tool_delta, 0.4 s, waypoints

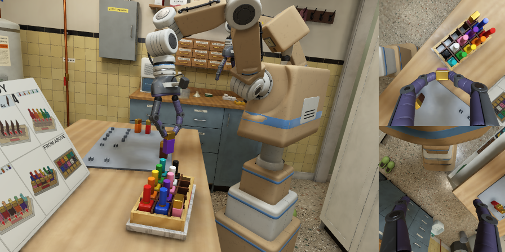R 190 83 1222, 0 100 0, -68 0 -73, 126, tips 0 -74 146, 0 74 147. L -33 204 647, 18 97 -17, -70 0 -71, 21, tips 0 20 145, 0 -18 146. Base. Camera 1223, 3 27 96, 99 -10 0

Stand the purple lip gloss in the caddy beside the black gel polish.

R501501500500500500500 L557498502514501447486t500484493i500522491 B500500500
